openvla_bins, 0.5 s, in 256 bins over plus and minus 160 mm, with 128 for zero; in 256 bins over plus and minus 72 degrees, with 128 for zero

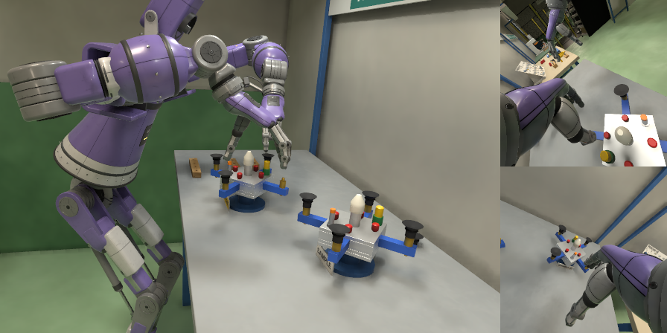R 11 -18 766, -6 95 31, 99 10 -10, 96, tips 15 -12 123, 21 106 124, 4 106 125, -13 107 122. L 44 -64 1046, -7 95 30, -1 -31 95, 37, tips 15 -11 125, 15 -82 125, 6 -44 74, -10 -40 66. Base. Camera 468, 6 -95 -31

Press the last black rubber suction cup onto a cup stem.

128 128 128 128 128 128 255 128 128 128 128 128 128 128 128 128 128 128 128 212 130 176 131 98 118 99 128 128 128 128 128 128 128 128 128 128 128 128 128 128 128
